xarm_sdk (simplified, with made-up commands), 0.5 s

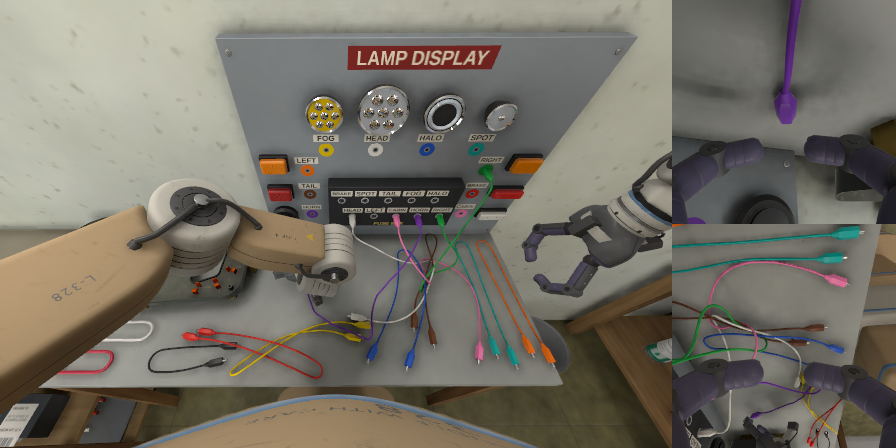R 315 -346 1070, 3 29 -96, -99 12 1, 25, tips 0 -21 130, 0 21 131. L 444 104 883, 58 32 -75, -49 87 0, 26, tips 0 21 130, 0 -21 131. Base. Head 0 50. Camera 93 -3 1469, 64 0 -77, 0 -100 0
right.set_servo_cartesian([314.9, -345.6, 1070.1, 179.7, 16.8, -97.0])
right.set_gripper_position(171)
right.move_thumb(0.0, -21.4, 130.1)
right.move_index(0.0, 20.5, 130.7)
left.set_servo_cartesian([444.2, 104.3, 882.8, -179.9, 41.3, -150.6])
left.set_gripper_position(174)
left.move_thumb(0.0, 21.2, 130.2)
left.move_index(0.0, -21.2, 130.8)
base.move(0.0, 0.0, 0.0)
head.move(0.0, 50.4)

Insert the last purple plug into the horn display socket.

right.set_servo_cartesian([315.1, -345.3, 1070.2, 179.6, 16.8, -97.0])
right.set_gripper_position(170)
right.move_thumb(0.0, -21.5, 130.1)
right.move_index(0.0, 20.3, 130.8)
left.set_servo_cartesian([444.6, 105.5, 851.2, -179.8, 41.3, -150.6])
left.set_gripper_position(114)
left.move_thumb(0.0, 17.2, 130.2)
left.move_index(0.0, -16.2, 130.8)
base.move(0.0, -0.1, 0.0)
